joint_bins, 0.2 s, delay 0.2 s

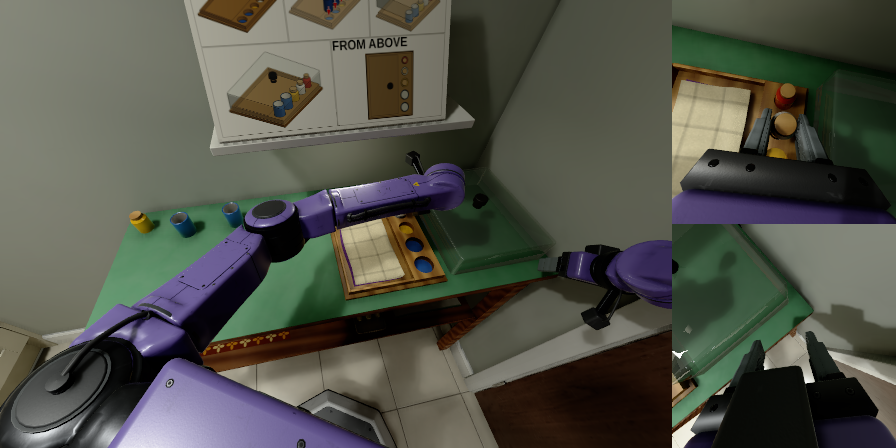R joints 154 17 -10 116 2 -3 -20, 550 -351 90, 54 0 -84, 0 -100 0, 60. L joints 77 0 101 60 -108 -111 -57, 665 11 74, 53 31 -79, 50 -87 0, 35. Torso joints 671. Base. Head 19 50. Camera 123 25 582, 61 21 -77, 33 -95 0

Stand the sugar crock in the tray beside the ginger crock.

128 128 128 128 128 128 128 163 127 128 127 128 127 130 128 73 128 128 128 128 128 128
